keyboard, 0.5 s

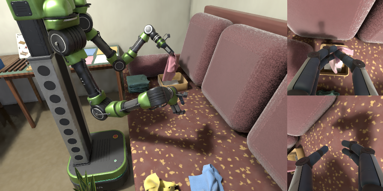R 174 558 726, 54 81 24, -24 42 -87, 34, tips 0 -26 146, 12 25 147, -12 25 147. L 193 462 1289, 68 73 10, 14 1 -99, 0, tips 0 6 145, 12 -4 147, -12 -4 146. Base. Camera 1454, -3 55 84, 100 5 0

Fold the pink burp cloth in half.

L> d2 r47 s10 q1 l6
